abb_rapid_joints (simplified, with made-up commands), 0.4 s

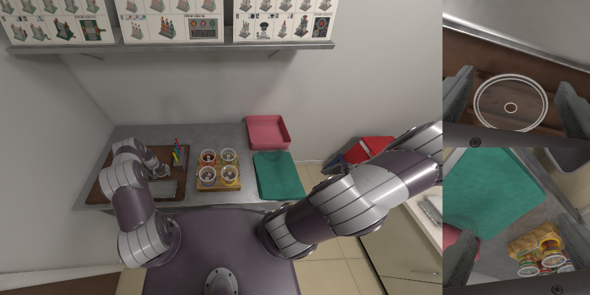R joints 66 23 23 98 23 50 -141, 262 -471 308, 19 31 -93, -85 53 1, 94. L joints 25 64 37 54 0 26 -18, 459 377 42, 0 0 -100, -13 99 0, 94. Torso joints 904. Base. Camera 15 -4 930, 59 -2 -81, -4 -100 0
T_ROB_R: MoveAbsJ [65.7,23.0,23.4,98.4,22.9,50.1,-141.0], v10, fine, tool0;
T_ROB_R: g_MoveTo 94.0;
T_ROB_L: MoveAbsJ [25.3,63.8,36.6,53.9,-0.1,25.8,-17.9], v10, fine, tool0;
T_ROB_L: g_MoveTo 94.0;
Set_torso [903.7];
Set_base [0.0,0.0,0.0];

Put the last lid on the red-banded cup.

T_ROB_L: MoveAbsJ [24.8,69.3,33.6,49.3,-0.1,27.7,-17.5], v60, fine, tool0;
